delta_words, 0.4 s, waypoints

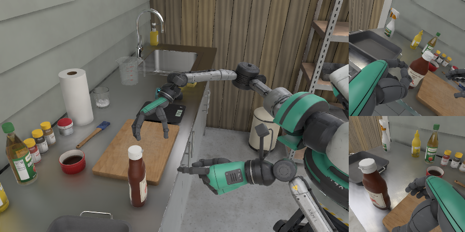R -71 536 742, 8 80 -59, -98 -4 -19, 78, tips 15 1 125, 21 93 126, 4 94 125, -12 94 122, -28 95 107. L 78 509 562, -46 47 75, 85 0 52, 0, tips 33 -78 94, 29 -110 122, 6 -40 64, -10 -38 59, -22 -38 55. Camera 690, 0 52 85, 100 -1 0

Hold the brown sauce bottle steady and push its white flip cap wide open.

R left 40 down 40 near 49 tipnear 15 cw 9 tipright 4 close 1t500500500i500500500m500500500r500501500l500500499 L left 39 down 4 away 76 tipaway 23 tipleft 15t500500500i500500500m500500500r500500500l500500500
